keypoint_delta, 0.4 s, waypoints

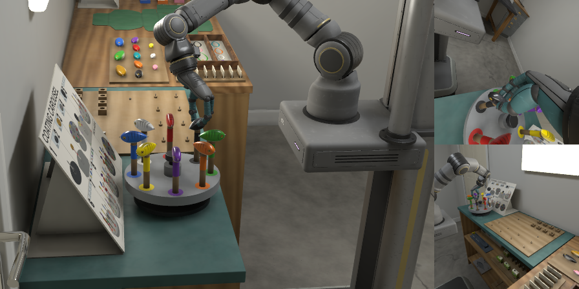R -15 614 1435, -6 100 5, 70 7 -71, 11, tips 11 26 105, 20 49 106, 5 50 105. Base. Camera 785, 2 43 90, 100 -5 0

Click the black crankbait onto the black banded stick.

R500499500496500504504501495t500498500i500503500m500503500 B500501500
